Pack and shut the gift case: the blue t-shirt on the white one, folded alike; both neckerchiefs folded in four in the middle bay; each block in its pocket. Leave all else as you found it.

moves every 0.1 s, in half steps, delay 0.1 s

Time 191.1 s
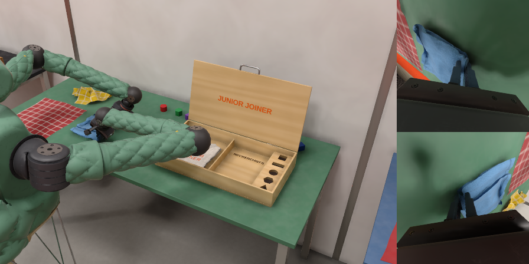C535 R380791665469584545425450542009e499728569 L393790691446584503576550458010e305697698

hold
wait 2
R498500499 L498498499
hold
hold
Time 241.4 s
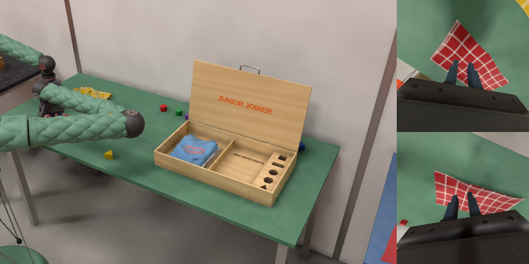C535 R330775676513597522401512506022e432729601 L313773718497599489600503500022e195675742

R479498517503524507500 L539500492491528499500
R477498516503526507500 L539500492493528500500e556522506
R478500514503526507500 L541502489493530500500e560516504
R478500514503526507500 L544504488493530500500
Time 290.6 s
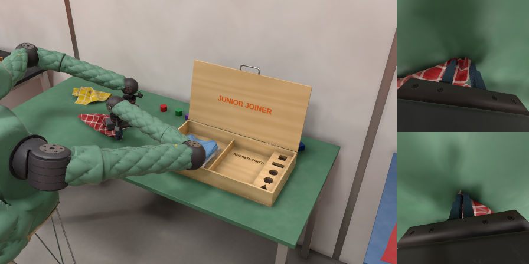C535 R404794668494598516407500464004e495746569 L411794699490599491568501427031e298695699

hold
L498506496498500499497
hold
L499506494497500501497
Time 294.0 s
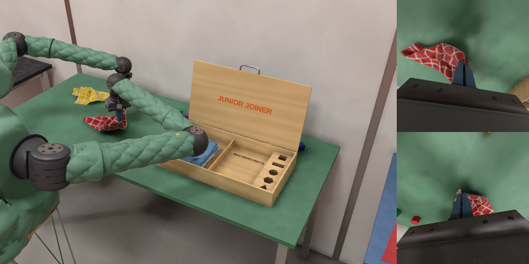C535 R408765668495599510413500452002e497729572 L406765702495599489591501459002e286679698

R522450503498488499500 L476450515503468499500e481482497
R527448503498488499500 L474450514503468499500e478486497
R527448503498488499500 L473450516503468499500e479482496
R527446506498488499500 L473448518503468499500
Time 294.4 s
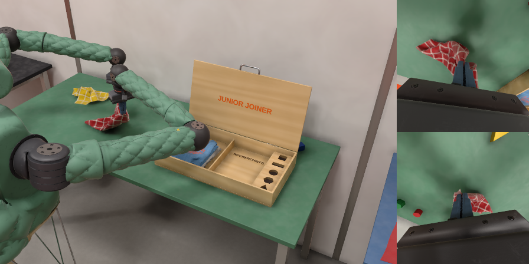C535 R414755669495599509417500444002e499722572 L401755706498600490598501482002e278673697

R527448506498488499500 L473446518503468499500
R527450506498488499500 L473448516502468501500
R524450507498488499500 L476450515502468501500e484484495
R526452508498488496500 L478450514503468499500e487482494
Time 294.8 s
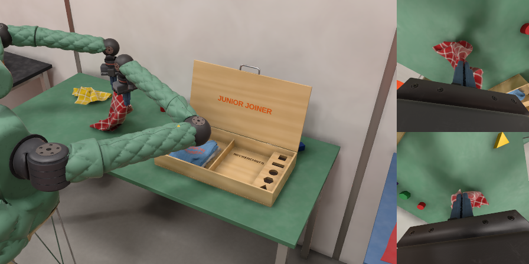C535 R420743671495600506423500436002e500717572 L394743711500600492600500509002e271668695

R525452509498488496500 L480450513503468499500e487482494
R523452513498488499500 L481452511503468499500e494482494
R523452513498488499500 L482452512502468501500
R523452515499488497500e493474514 L484452513503468502500e507498500
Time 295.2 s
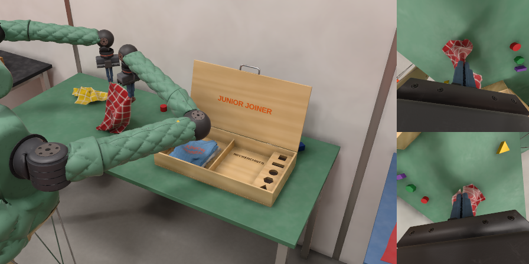C535 R424734674495600504429500430002e499711573 L391734713502600494595500530002e266662693

R524452518499488497500e492456512 L486452514503468502500e503484495
R524452518499488497500e493442510 L486452514503470502500e506476492
R526452519499488497500e490452512 L488448514503470502500e510476492
R526452522498488499500e487460516 L488454514502468501500e511484495
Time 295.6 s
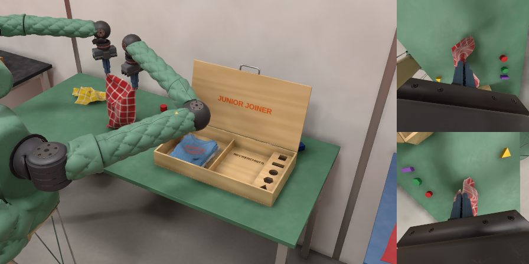C535 R430724678497600503435501424002e498699574 L387724717502600496586501551002e263657690

R527454525498488499500e487446513 L490454515502468501500
R528454526499490497500e485454516 L491454518503468502500
R528454526499490497500e482468519 L493454517503468502500
R527456528499488497500 L495456516503468502500
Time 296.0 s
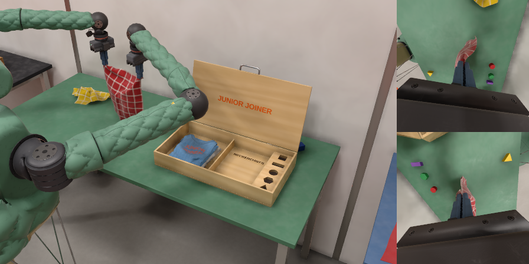C535 R436714685498600501443500418002e496689576 L385714722501600498569500573002e262652688

R529456529499488497500e478470526 L495456516503470502500
R525460528499490497500e478452519 L495458516502472501500
R522464524499490497500e479460517 L495464511502474501500
R517472518 L497472508502480501500
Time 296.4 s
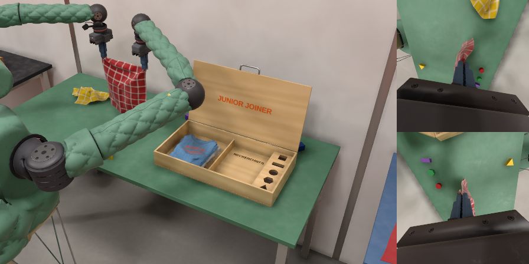C535 R441707691500600500449500414002e492679578 L384707725500600500554500584002e263647686

R512480510500496500500 L499480504502488501500
R507490504 L502490501502494501500
R503496499 L501494498
hold
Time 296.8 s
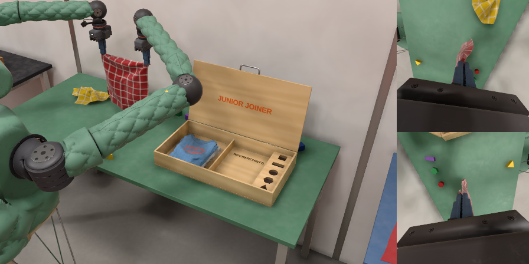C535 R443705693500600500451500413002e491678579 L384705726500600500549500587002e263646685

hold
hold
hold
L501498496
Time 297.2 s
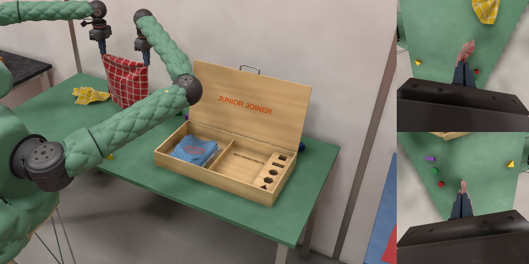C535 R442705693500600500451500413002e491678579 L384705726500600500549500587002e263646685

R503498495 L502498494
hold
hold
hold
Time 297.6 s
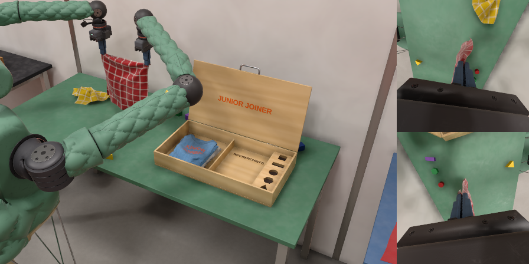C535 R443705693500600500450500413002e492679579 L384705726500600500549500587002e263646685

hold
hold
hold
hold
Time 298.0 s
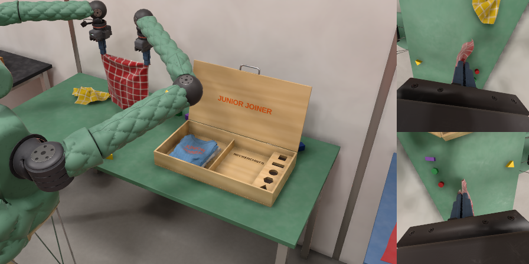C535 R443705693500600500450500413002e491679579 L384705726500600500549500587002e263646685

hold
hold
hold
hold
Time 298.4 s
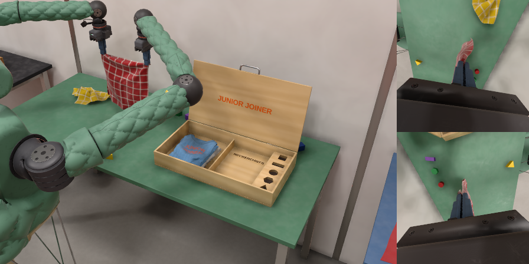C535 R443705693500600500450500413002e491679579 L384705726500600500549500587002e263646685

hold
hold
hold
hold
hold
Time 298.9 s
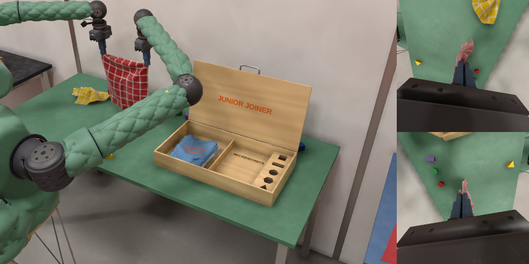C535 R443705693500600500450500413002e491679579 L384705726500600500549500587002e263646685

hold
hold
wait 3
R503500507 L502498508
R507504519 L505502522
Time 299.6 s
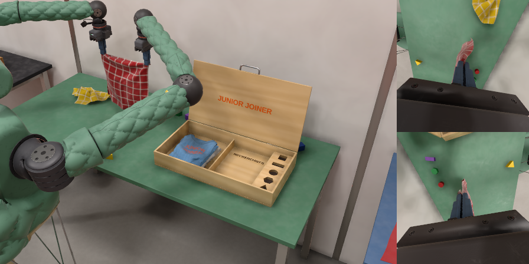C535 R443705694500600500450500413002e491679580 L384705727500600500549500587002e263646685

R511508534501500498500 L510508535e540516512
R513512545 L511514545503500499500e542518513
R512516551504500498500 L512516551504500498500e541522515
R512518551 L511518553504500498500e541526515
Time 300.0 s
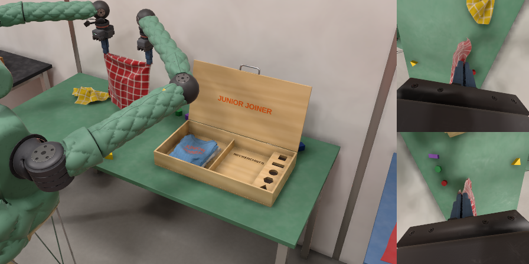C535 R446709705501600501450502413002e487680586 L387709738501600501550498587002e268649687

R510524547507500497500 L508524549507500497500e538530515
R505534539508500496500 L503534538508500496500e526530515
R495542516512500493500 L493542514511498495500
R482548491513500492500 L484546492512500493500
